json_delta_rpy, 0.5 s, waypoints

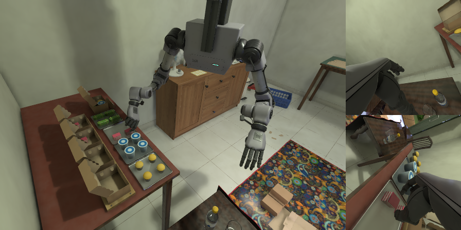R 413 -342 856, 47 -37 -80, 52 85 -10, 24, tips 15 20 124, 23 74 125, 5 43 74, -11 40 66, -27 38 60. L 420 340 956, 18 0 -98, -98 0 -18, 96, tips 15 12 123, 26 -105 124, 5 -106 125, -16 -106 122, -40 -102 103. Base. Camera 1064 248 1583, -74 -33 -59, -44 90 5

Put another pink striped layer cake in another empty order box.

{"right": {"position": {"x": -0.1, "y": -0.8, "z": -25.0}, "grip": 0.19, "thumb": {"thumb_x": 0.0, "thumb_y": 5.0, "thumb_z": 0.0}, "index": {"index_x": 0.0, "index_y": -4.0, "index_z": 0.0}, "middle": {"middle_x": 0.0, "middle_y": 0.0, "middle_z": 0.1}, "ring": {"ring_x": 0.0, "ring_y": 0.0, "ring_z": 0.1}, "little": {"little_x": 0.0, "little_y": 0.0, "little_z": 0.1}}, "left": {"position": {"x": 0.0, "y": 0.2, "z": 0.1}}}
